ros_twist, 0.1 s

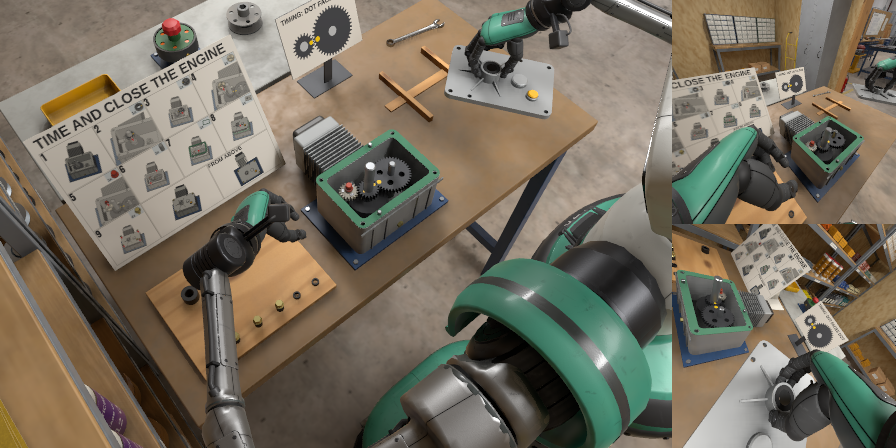R 457 -288 1099, -2 -3 -100, 80 59 -3, 33, tips 15 22 124, 25 69 125, 6 71 126, -11 43 56, -22 41 51. L 406 226 1120, -22 -57 -79, -94 34 1, 10, tips 15 -29 125, 15 -64 126, 7 -43 74, -10 -40 66, -21 -39 59. Base. Camera 5 471 1926, 39 -32 -87, -63 -78 0

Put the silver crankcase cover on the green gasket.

right_twist: {linear: {x: 0.000, y: 0.193, z: 0.001}, angular: {x: -0.03, y: 0.00, z: 0.60}}
right_gripper: {position: 0.018}
right_thumb: {thumb_x: 0.000, thumb_y: 0.000, thumb_z: 0.000}
right_index: {index_x: 0.000, index_y: 0.000, index_z: 0.000}
right_middle: {middle_x: 0.000, middle_y: 0.000, middle_z: 0.000}
right_ring: {ring_x: 0.000, ring_y: 0.000, ring_z: 0.000}
right_little: {little_x: 0.000, little_y: 0.000, little_z: 0.000}
left_twist: {linear: {x: 0.000, y: 0.000, z: 0.000}, angular: {x: 0.00, y: 0.00, z: 0.00}}
left_gripper: {position: 0.010}
left_thumb: {thumb_x: 0.000, thumb_y: 0.000, thumb_z: 0.000}
left_index: {index_x: 0.000, index_y: 0.000, index_z: 0.000}
left_middle: {middle_x: 0.000, middle_y: 0.000, middle_z: 0.000}
left_ring: {ring_x: 0.000, ring_y: 0.000, ring_z: 0.000}
left_little: {little_x: 0.000, little_y: 0.000, little_z: 0.000}
cmd_vel: {linear: {x: 0.000, y: 0.000}, angular: {z: 0.00}}
